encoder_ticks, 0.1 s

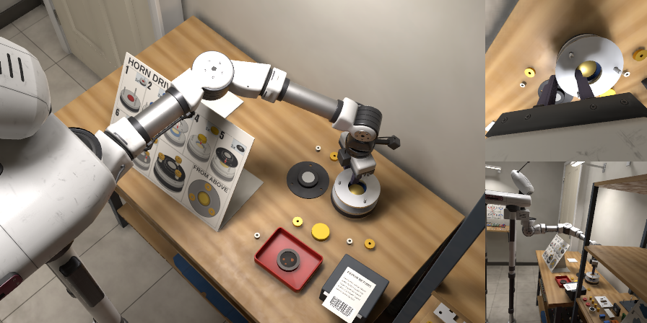R joints -3 98 110 69 75 74 -35, 793 -307 881, 1 1 -100, -46 -89 -1, 35. Torso joints 676. Base. Camera 62 -655 2195, 36 37 -85, 70 -72 -1
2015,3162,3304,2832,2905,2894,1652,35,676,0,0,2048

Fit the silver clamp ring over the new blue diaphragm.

2015,3157,3307,2831,2907,2889,1652,26,676,0,0,2048
